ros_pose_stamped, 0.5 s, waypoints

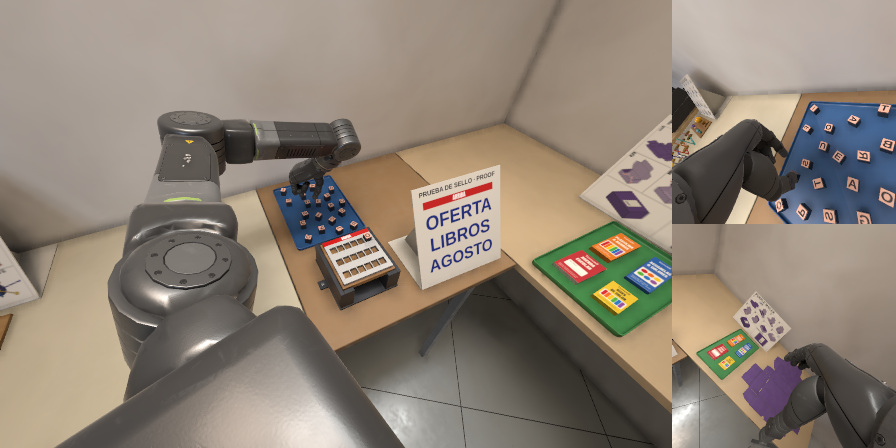R 539 -216 646, 0 0 -100, 100 0 0, 96, tips 15 -12 123, 21 106 124, 4 106 125, -13 107 122, -28 104 102. L 346 592 110, 0 0 -100, 60 -80 0, 13, tips 15 -27 124, 15 -67 125, 7 -43 73, -10 -41 65, -21 -39 59. Base. Head 52 47. Camera 41 65 624, 42 54 -73, 79 -61 0
right_pose: {position: {x: 0.5388, y: -0.2161, z: 0.6462}, orientation: {x: 0.707, y: 0.707, z: 0.000, w: 0.001}}
right_gripper: {position: 0.0960}
right_thumb: {thumb_x: 0.0149, thumb_y: -0.0120, thumb_z: 0.1231}
right_index: {index_x: 0.0211, index_y: 0.1056, index_z: 0.1242}
right_middle: {middle_x: 0.0039, middle_y: 0.1063, middle_z: 0.1253}
right_ring: {ring_x: -0.0126, ring_y: 0.1067, ring_z: 0.1216}
right_little: {little_x: -0.0282, little_y: 0.1043, little_z: 0.1022}
left_pose: {position: {x: 0.3459, y: 0.5921, z: 0.1104}, orientation: {x: 0.949, y: 0.314, z: 0.002, w: 0.001}}
left_gripper: {position: 0.0132}
left_thumb: {thumb_x: 0.0147, thumb_y: -0.0266, thumb_z: 0.1239}
left_index: {index_x: 0.0148, index_y: -0.0670, index_z: 0.1252}
left_middle: {middle_x: 0.0068, middle_y: -0.0427, middle_z: 0.0732}
left_ring: {ring_x: -0.0098, ring_y: -0.0412, ring_z: 0.0646}
left_little: {little_x: -0.0213, little_y: -0.0394, little_z: 0.0592}
base: {forward: 0.0000, left: 0.0000, turn_left: 0.000}
head: {pan: 0.912, tilt: 0.812}

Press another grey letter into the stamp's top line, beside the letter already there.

right_pose: {position: {x: 0.5395, y: -0.2157, z: 0.6461}, orientation: {x: 0.707, y: 0.707, z: 0.000, w: 0.001}}
left_pose: {position: {x: 0.3285, y: 0.6899, z: 0.0488}, orientation: {x: 0.873, y: 0.487, z: 0.004, w: -0.001}}
left_gripper: {position: 0.0138}
left_thumb: {thumb_x: 0.0148, thumb_y: -0.0264, thumb_z: 0.1239}
left_index: {index_x: 0.0146, index_y: -0.0667, index_z: 0.1252}
left_middle: {middle_x: 0.0058, middle_y: -0.0435, middle_z: 0.0740}
left_ring: {ring_x: -0.0098, ring_y: -0.0402, ring_z: 0.0652}
left_little: {little_x: -0.0216, little_y: -0.0394, little_z: 0.0587}
base: {forward: -0.0001, left: 0.0002, turn_left: 0.000}
